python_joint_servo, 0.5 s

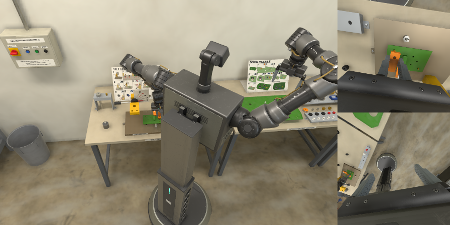R joints -23 147 57 110 -84 53 153, 410 -285 652, 0 0 -100, 0 -100 0, 110. L joints 47 78 -107 132 -40 -44 -16, 204 409 112, 6 -1 -100, -64 77 -5, 23. Torso joints 915. Base. Camera -694 -361 1341, 56 42 -71, 63 -78 3
right.servo_j([-0.403, 2.561, 0.997, 1.920, -1.459, 0.920, 2.675])
right.gripper.move(0.110)
left.servo_j([0.824, 1.365, -1.860, 2.311, -0.691, -0.765, -0.283])
left.gripper.move(0.023)
torso.move(0.915)
base.move(0.000, 0.000, 0.000)

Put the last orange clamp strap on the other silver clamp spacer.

right.servo_j([-0.403, 2.561, 0.996, 1.920, -1.459, 0.919, 2.674])
left.servo_j([0.699, 1.348, -1.902, 2.302, -0.571, -0.824, -0.262])
left.gripper.move(0.014)
